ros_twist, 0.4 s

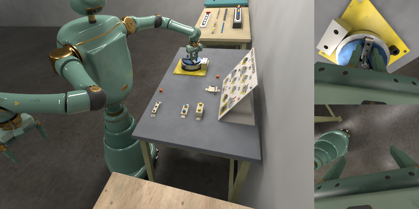R 162 -579 274, 0 0 -100, 0 -100 0, 110. L 368 589 94, 1 0 -100, -76 -65 0, 28. Base. Camera 844 -730 805, -43 65 -63, 87 48 -10

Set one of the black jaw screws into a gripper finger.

right_twist: {linear: {x: 0.000, y: 0.000, z: 0.000}, angular: {x: 0.00, y: 0.00, z: 0.00}}
right_gripper: {position: 0.110}
left_twist: {linear: {x: -0.005, y: -0.046, z: 0.078}, angular: {x: 0.00, y: 0.00, z: 0.12}}
left_gripper: {position: 0.017}
cmd_vel: {linear: {x: 0.000, y: 0.000}, angular: {z: 0.000}}
